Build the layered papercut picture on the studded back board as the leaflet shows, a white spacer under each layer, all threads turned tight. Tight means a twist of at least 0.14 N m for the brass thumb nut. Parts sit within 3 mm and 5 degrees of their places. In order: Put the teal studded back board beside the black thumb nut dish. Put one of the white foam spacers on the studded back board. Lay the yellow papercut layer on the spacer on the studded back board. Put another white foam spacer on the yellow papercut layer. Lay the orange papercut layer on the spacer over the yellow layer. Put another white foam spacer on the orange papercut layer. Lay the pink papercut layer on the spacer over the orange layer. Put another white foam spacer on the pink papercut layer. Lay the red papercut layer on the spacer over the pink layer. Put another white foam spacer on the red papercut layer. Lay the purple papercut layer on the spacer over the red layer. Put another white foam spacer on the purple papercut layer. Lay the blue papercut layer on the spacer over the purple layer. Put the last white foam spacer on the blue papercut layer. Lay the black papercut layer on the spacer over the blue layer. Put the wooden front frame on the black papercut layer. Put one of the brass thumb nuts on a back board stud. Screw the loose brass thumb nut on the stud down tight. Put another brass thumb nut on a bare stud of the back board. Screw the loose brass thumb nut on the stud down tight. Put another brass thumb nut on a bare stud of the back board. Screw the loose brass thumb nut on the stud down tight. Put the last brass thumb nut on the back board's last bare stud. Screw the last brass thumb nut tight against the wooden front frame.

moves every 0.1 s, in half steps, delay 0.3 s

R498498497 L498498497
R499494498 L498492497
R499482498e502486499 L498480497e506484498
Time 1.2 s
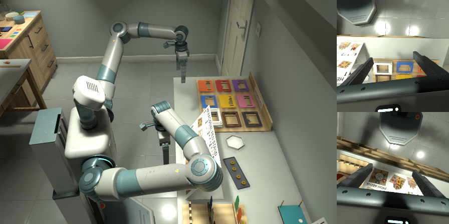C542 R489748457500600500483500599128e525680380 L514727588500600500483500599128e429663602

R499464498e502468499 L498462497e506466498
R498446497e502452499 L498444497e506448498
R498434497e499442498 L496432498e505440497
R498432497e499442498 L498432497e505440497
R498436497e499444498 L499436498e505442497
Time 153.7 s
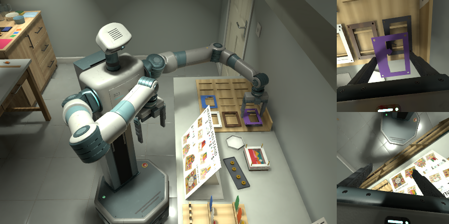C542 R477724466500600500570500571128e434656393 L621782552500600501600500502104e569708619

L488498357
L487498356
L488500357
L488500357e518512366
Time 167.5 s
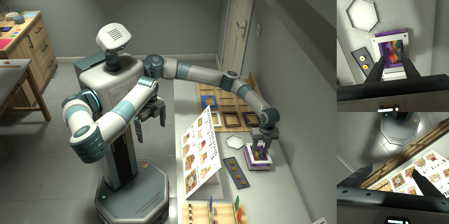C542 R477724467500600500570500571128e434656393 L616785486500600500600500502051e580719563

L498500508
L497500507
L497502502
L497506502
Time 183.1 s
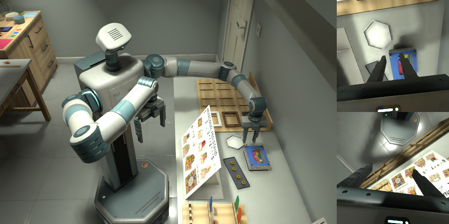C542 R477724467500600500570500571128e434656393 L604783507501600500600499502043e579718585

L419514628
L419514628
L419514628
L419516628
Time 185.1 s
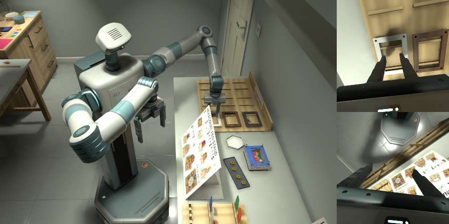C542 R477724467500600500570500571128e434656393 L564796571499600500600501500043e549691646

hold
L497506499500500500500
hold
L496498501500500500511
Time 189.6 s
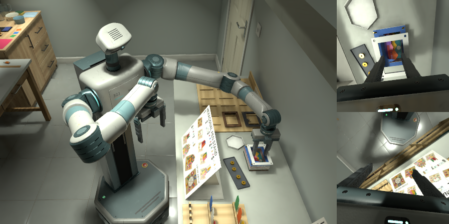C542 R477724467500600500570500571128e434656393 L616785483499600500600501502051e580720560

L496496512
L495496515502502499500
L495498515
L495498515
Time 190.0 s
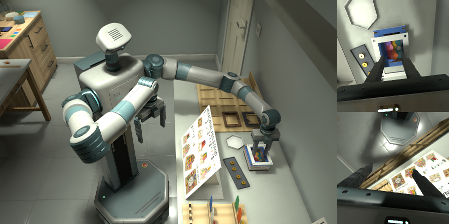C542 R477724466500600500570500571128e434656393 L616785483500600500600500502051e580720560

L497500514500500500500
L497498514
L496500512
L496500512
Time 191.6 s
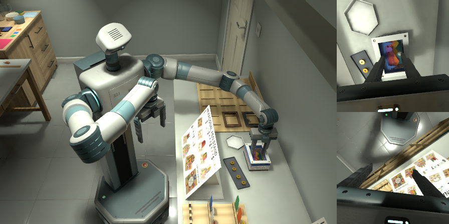C542 R477724467500600500570500571128e434656393 L615788488500600500600500501051e579722565

L496510501
L498512501
L498514501
hold
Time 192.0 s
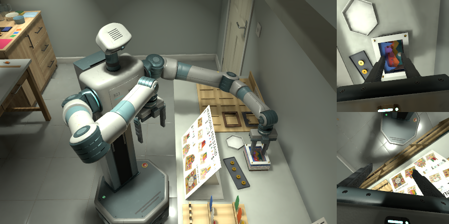C542 R476724467500600500570500571128e434656393 L615790488500600500600500501051e579722565

hold
L497494499
hold
hold
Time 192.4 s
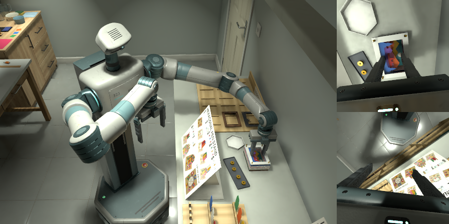C542 R476724467500600500570500571128e434656393 L616792488500600500600500501051e579723565

hold
hold
hold
L496500501
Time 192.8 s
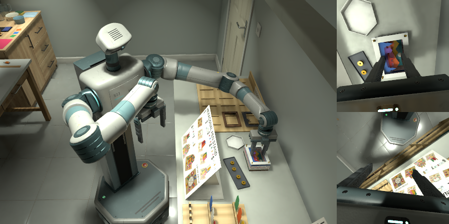C542 R477724467500600500570500571128e434656393 L616791488500600500600500501051e579723565

L496502501
L497504502
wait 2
L497500499
L497500499
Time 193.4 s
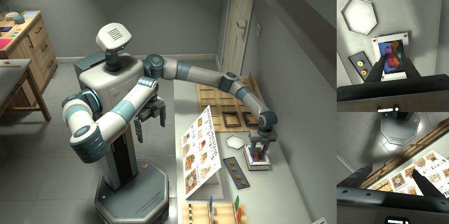C542 R477724467500600500570500571128e434656393 L615792488500600500600500501051e579723565

hold
L497498499500500500490
L497498499499500498490
L497498499
hold
L497492499
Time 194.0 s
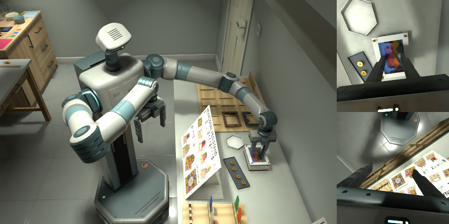C542 R477724467500600500570500571128e434656393 L615792488500600501600500501041e579723565

L498474501
L499454506500500500540
L502438532500500500540
L507436565500500500540
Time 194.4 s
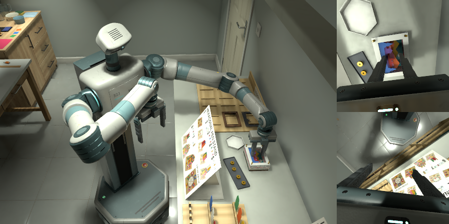C542 R477724467500600500570500571128e434656393 L615792488500600500600500501041e579723565

L514452601500500500532
L517472625
L520488640
L519494643
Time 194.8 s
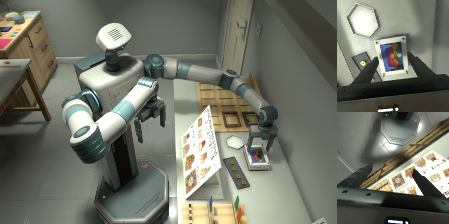C542 R477724466500600500570500571128e434656393 L616783494501600500600499501108e580719574

L521494642
L518494641
L518494641e473470601
L519494643501500502500
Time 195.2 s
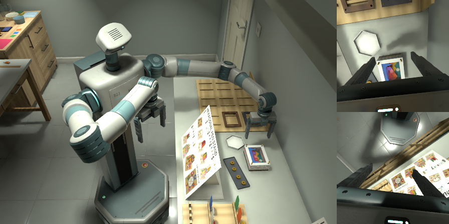C542 R477724467500600500570500571128e434656393 L620781517501600500600499501113e577716593

L519494643
L521496642
L521500642500502500500
L520510635
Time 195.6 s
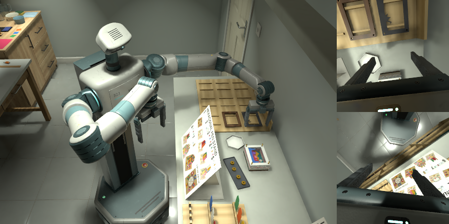C542 R477724467500600500570500571128e434656393 L623780537500600500600500501113e574713607

L514542605
L507576569
L500590533
L499578513
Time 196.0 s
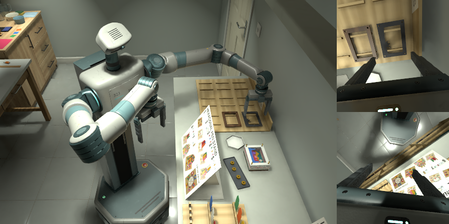C542 R477724467500600500570500571128e434656393 L627781561500600500600500500113e568708621

L498548504
hold
hold
L497496499
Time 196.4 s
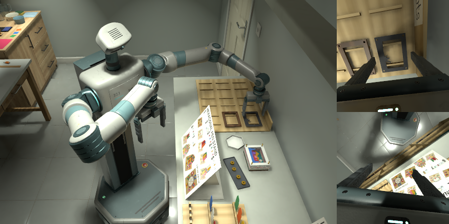C542 R477724466500600500570500571128e434656393 L629795570499600500600501500113e566710624

hold
hold
hold
hold
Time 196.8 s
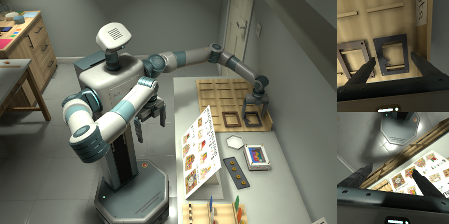C542 R477724467500600500570500571128e434656393 L628797570500600500600500500113e566710624

L497496499
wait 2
L498504497
L497512495
L495518496
L496520498
hold
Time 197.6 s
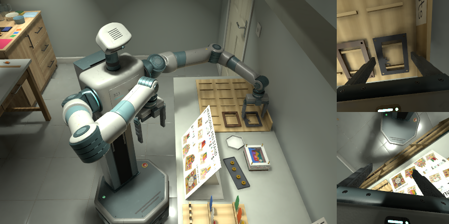C542 R477724467500600500570500571128e434656393 L629798569500600500600500500113e566711624

hold
hold
L497498499500500500488
hold
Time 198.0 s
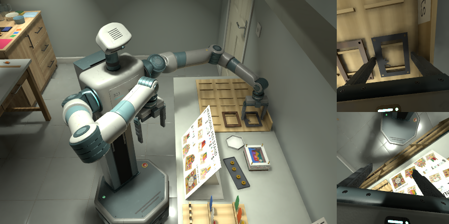C542 R477724467500600500570500571128e434656393 L628800569500600500600500500113e566712623

hold
hold
L498494501500500500496
L498482501
L497468499
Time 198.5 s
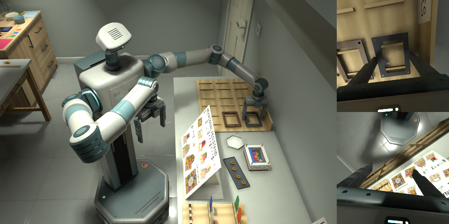C542 R477724467500600500570500571128e434656393 L628800569500600500600500500104e566712623

L496456501
L496454501
L498466501
hold
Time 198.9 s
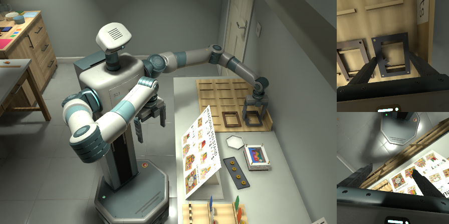C542 R477724467500600500570500571128e434656393 L628797569500600500600500500104e566711624

L497494499
hold
hold
hold
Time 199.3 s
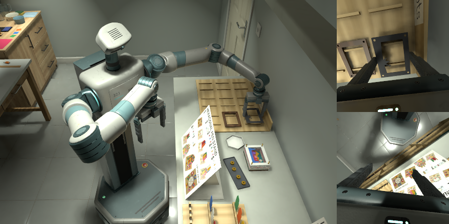C542 R476724467500600500570500571128e434656393 L629793569500600500600500500104e566709624

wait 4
L496478501
L496456498
L494434480
L492428455
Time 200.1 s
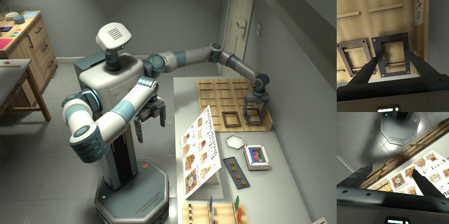C542 R477724467500600500570500571128e434656393 L628793569500600500600500500104e566709624

L485446419e525502457
L482472392e533514438
L479492373e536526424
L477498367
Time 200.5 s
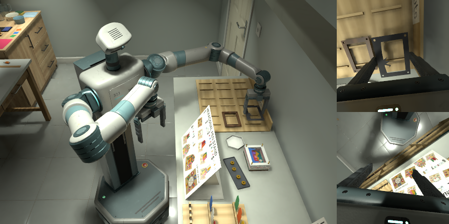C542 R476724467500600500570500571128e434656393 L628785566500600500600500500104e566708624

L477500367
L477500367
L477500367
L477498367499498498500
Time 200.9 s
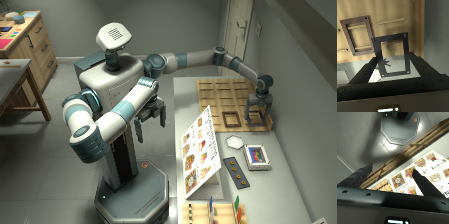C542 R477724466500600500571500571128e434656393 L625782544500600500600500500104e573712609

L477500367
L477500367
L477500367e518514381
L477500367e512510380
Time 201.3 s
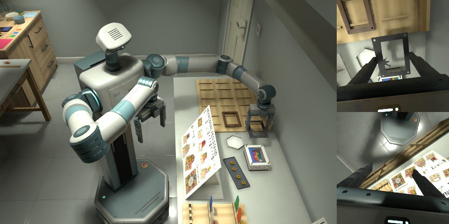C542 R477724467500600500570500571128e434656393 L622782525499600500600501501104e577716597

L478504371e508508380
L479506377
L481508398
L486506423
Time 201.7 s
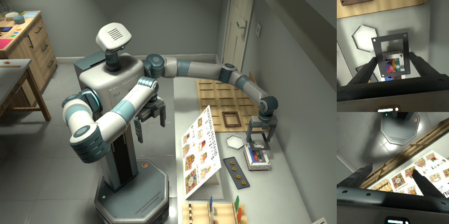C542 R477724466500600500570500571128e434656393 L618783500500600500600500501104e580719573

L490504456
hold
hold
hold
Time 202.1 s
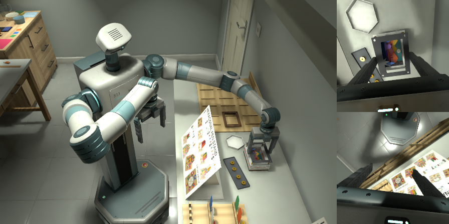C542 R477724466500600500570500571128e434656393 L616784485500600500600500501104e580720562

hold
hold
L497498502
L497498507
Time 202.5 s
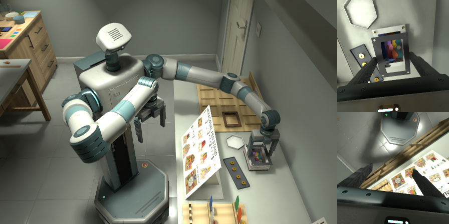C542 R477724467500600500570500571128e434656393 L616785482500600500600500501104e579720560

L496498512
L498498516500498500500
L498498516
L498498516
L497498514
L497498514
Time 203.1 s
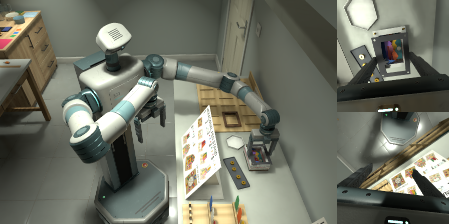C542 R477724467500600500570500571128e434656393 L616785484500600500600500502104e580721562

L497500514
L498500511
L498502508
L498502504
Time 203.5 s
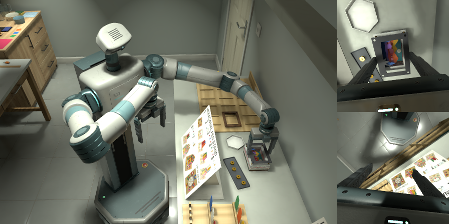C542 R477724467500600500570500571128e434656393 L616785486500600500600500502104e580721564

L498502504
L497504502
L497506502
L496510501
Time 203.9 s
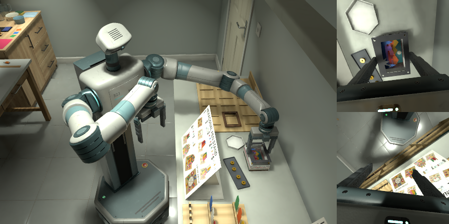C542 R477724467500600500570500571128e434656393 L616786488500600500600500502104e580721565

L497510499
L497510499
L497510499
L496510501
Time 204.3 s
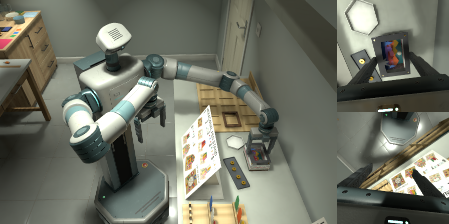C542 R477724467500600500570500571128e434656393 L616787488500600500600500502104e579722565

L496510501
L498510501
L497508499
hold
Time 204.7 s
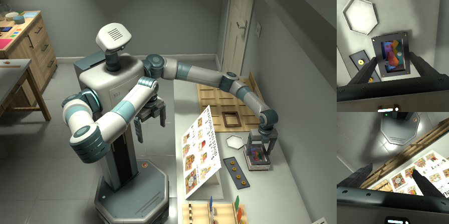C542 R477724467500600500570500571128e434656393 L616789488500600500600500502104e579723565

L497500499
hold
hold
L497496499500500500510
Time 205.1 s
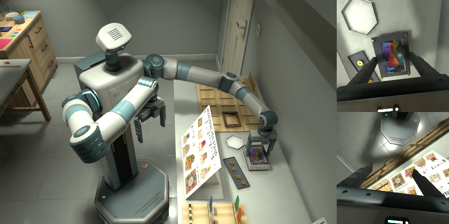C542 R477724467500600500570500571128e434656393 L616791488500600500600500502104e579724565

hold
hold
hold
L497490502
L497468502
